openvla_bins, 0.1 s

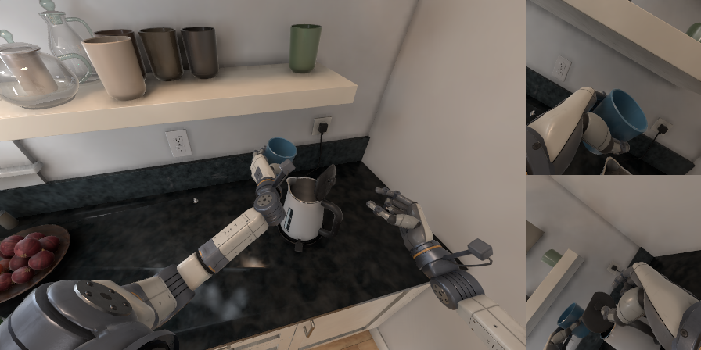R 288 59 537, -76 -48 43, 65 -53 55, 26, tips 15 18 124, 15 75 125, 6 44 74, -10 40 66, -22 39 59. L 48 -51 662, 54 -29 79, 76 58 -31, 83, tips 15 0 125, 20 -101 126, 3 -96 125, -13 -97 121, -27 -95 107. Camera 707, 0 -75 -66

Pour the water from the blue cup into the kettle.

128 128 128 128 128 128 70 128 128 128 128 128 128 128 128 128 128 128 128 128 128 128 128 128 128 129 127 129 180 128 128 128 128 128 128 128 128 128 128 128 128 128 128 128
